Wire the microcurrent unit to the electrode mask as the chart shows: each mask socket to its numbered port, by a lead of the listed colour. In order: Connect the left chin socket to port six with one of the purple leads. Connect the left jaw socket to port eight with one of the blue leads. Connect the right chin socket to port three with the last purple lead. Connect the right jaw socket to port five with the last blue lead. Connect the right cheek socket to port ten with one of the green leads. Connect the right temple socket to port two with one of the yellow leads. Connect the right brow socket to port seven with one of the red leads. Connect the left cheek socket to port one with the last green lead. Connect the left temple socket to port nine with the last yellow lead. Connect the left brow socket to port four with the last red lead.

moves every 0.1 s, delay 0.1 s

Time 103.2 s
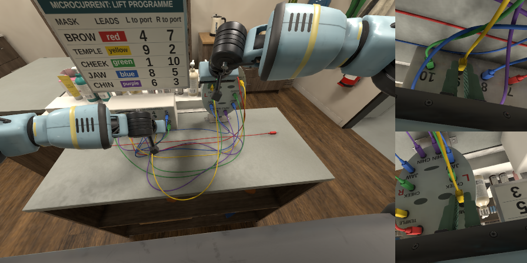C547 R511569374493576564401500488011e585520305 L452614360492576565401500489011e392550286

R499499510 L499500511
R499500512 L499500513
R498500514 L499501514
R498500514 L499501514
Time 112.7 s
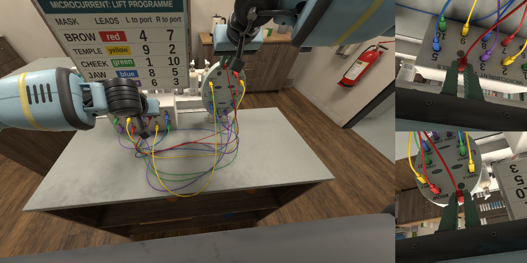C547 R520549368493576564401500489011e593511298 L452589355493575565401500489011e388538283

R500527506 L499528504
R499525508 L499526506
R499516509 L499516509
R499506511 L499506511
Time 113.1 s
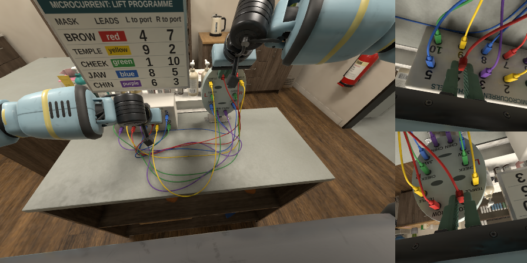C547 R520558371493576564401500489011e593515301 L452600358493576565401500489011e389544284

R499500512 L499501511e505497503
R499500511 L499501511
R498499511 L499499511
R499499512 L499500511
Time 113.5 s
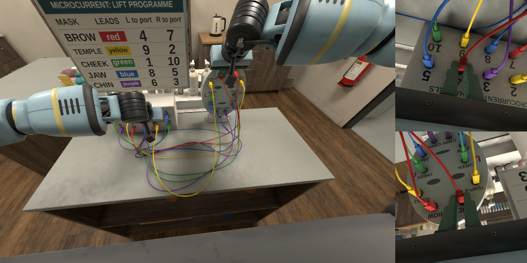C547 R519559376493577563401500489011e590517303 L451600363493576565401500489011e391544286

R499499514 L498500514
R499499514 L498500514
R499499514 L498500513
R499499511
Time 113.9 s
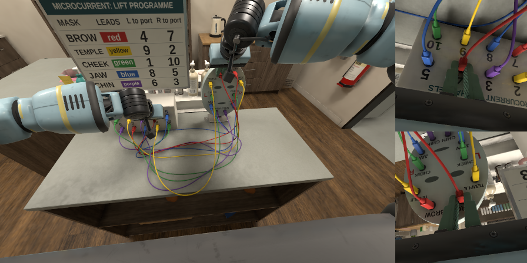C547 R519559379493578562401500489011e588517304 L451600366493577564401500489011e392544287

L499500509
hold
R499499508 L499500508
R500499504 L499500503
R501500499 L500500499
R501500498 L500500498
